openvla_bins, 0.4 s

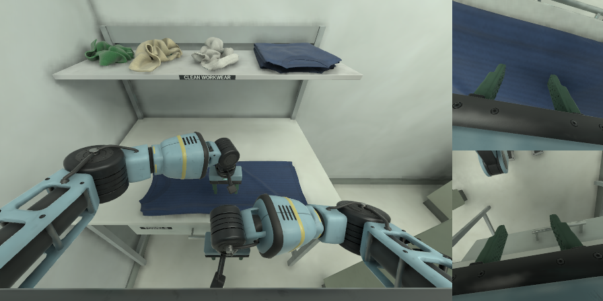R 3 312 484, 1 72 69, -100 1 1, 70. L -2 157 643, 0 73 69, -100 0 0, 69. Base. Head 0 43. Camera 1415, 0 -73 -68

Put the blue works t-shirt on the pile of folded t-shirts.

128 128 128 128 128 128 163 128 128 128 128 128 128 160 214 128 128 128 128
